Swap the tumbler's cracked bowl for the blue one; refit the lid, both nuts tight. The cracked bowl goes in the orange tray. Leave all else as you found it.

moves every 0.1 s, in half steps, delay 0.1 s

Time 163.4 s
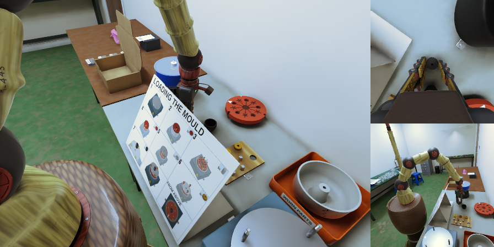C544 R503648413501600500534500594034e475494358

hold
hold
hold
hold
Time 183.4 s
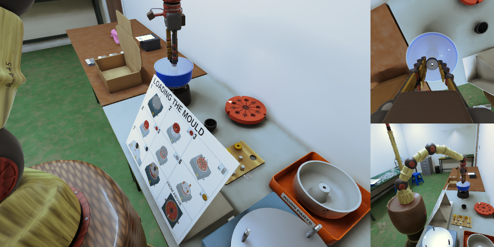C544 R487599457500600500502500400034e460485364

R500498497500618500500
R500496497500618500500
R500496497500618500500
R500496497500618500512
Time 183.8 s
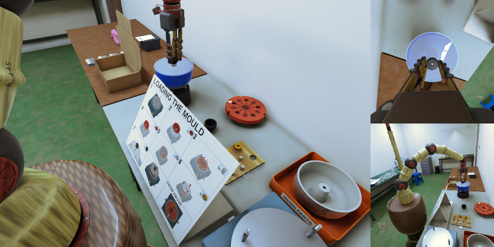C544 R487599457500600500434500424034e460485364

R500496497499618501500
R500496497499608501500
R500496497500568500500
R500496497500516500500
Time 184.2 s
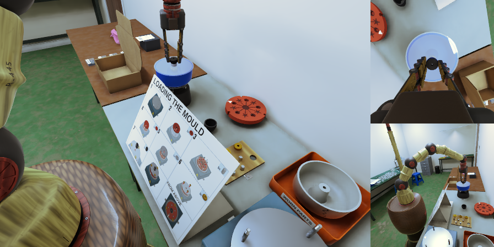C544 R487599457500600500400500496034e460485364

R500496497500454500500
R498496496500408500500
R500494494500386500500
R500494494500384500500
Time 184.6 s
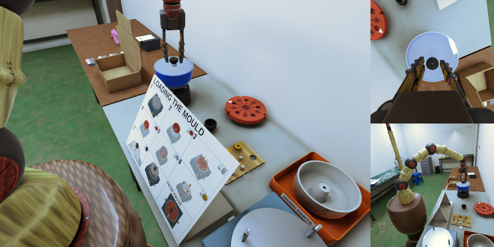C544 R487599457500600500403500475046e460485364

R500496497500384500500
R500496497500384500500
R500496497500384500500
R500496497500384500500
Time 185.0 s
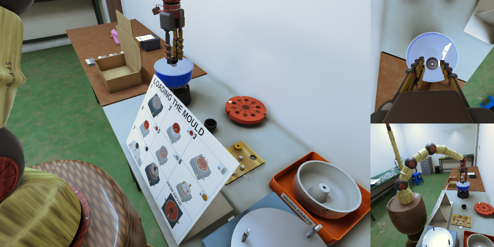C544 R487599457500600500453500412046e459485364

R500496497499382501500
R500496497499382501500
R501496496501384501500
R500498494501384501500
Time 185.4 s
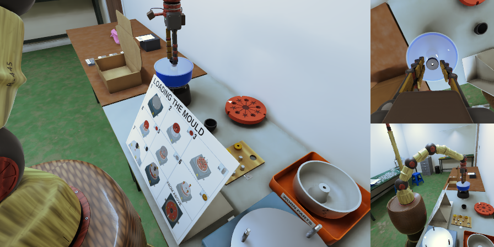C544 R487599457500600499534499406046e460485364

R498496496500384500500
R500496497500384500500
R499496499500384500500
R500496497501384501500
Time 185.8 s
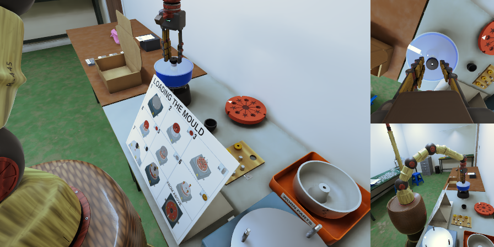C544 R487599457500600500596500471046e460485364

R500496497501382501500
R501496496501382501500
R500496497501384499500
R500496497501384499500
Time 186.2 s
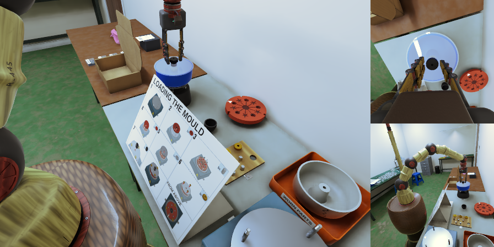C544 R487599457499600500586501552046e460485364

R498496496500384500500
R498496496500384500460
R500496497501384501460
R500496497501390501460
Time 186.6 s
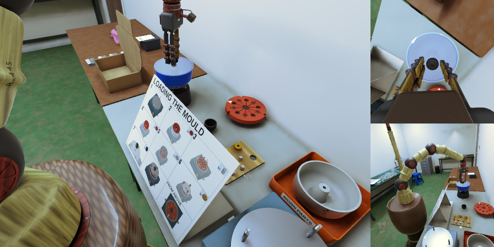C544 R487599457500600500530500595046e460485364

R501496496500430500500
R500496497500472500500
hold
R500494497500500500461
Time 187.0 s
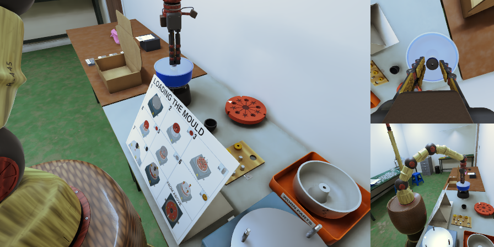C544 R487599457500600500478500598039e460485364

hold
hold
hold
hold
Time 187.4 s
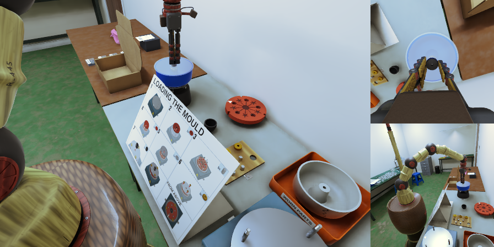C544 R487599457500600500478500598034e460485364

R500494494
hold
hold
R500494494500546500500
R500494494500594500500
